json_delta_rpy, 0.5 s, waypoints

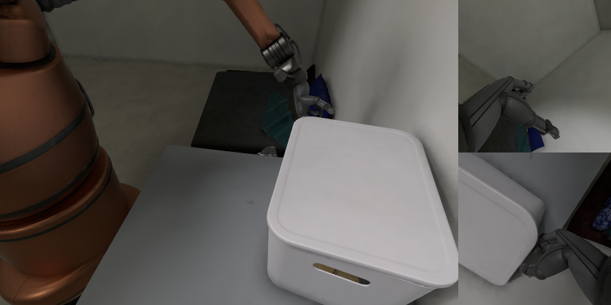R 169 -803 219, -50 -86 -12, 6 10 -99, 31, tips 12 17 104, 20 61 105, 6 61 105, -9 34 56. L 509 28 437, 17 -97 17, -98 -16 6, 81, tips 13 10 103, 18 -89 104, 3 -89 105, -11 -90 102. Camera -418 -660 585, 74 14 -66, 18 -98 -1

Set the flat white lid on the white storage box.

{"right": {"position": {"x": 13.7, "y": 44.4, "z": 3.4}, "rotation": {"roll": 0.0, "pitch": 0.2, "yaw": -0.2}, "thumb": {"thumb_x": 0.1, "thumb_y": 0.1, "thumb_z": 0.0}, "index": {"index_x": 1.0, "index_y": 0.8, "index_z": 0.0}, "middle": {"middle_x": 0.1, "middle_y": -0.2, "middle_z": 0.5}, "ring": {"ring_x": 0.0, "ring_y": 0.0, "ring_z": 0.1}}, "left": {"position": {"x": -0.3, "y": 0.1, "z": 0.4}}}
